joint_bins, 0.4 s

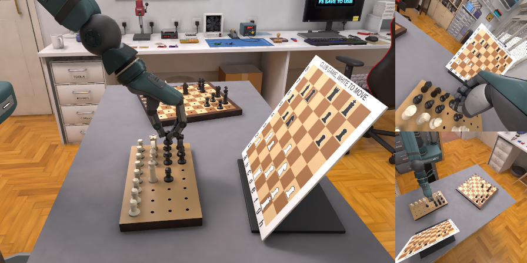R joints 7 22 116 5 0, 601 -54 958, 1 0 -100, 99 -13 1, 6, tips 15 36 124, 23 58 125, 6 56 125. Torso joints 615. Camera 675 -660 1274, -1 89 -46, 100 1 0

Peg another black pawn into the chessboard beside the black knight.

95 120 124 140 128 0 128 128 128 128 128 128 128 128 128 128
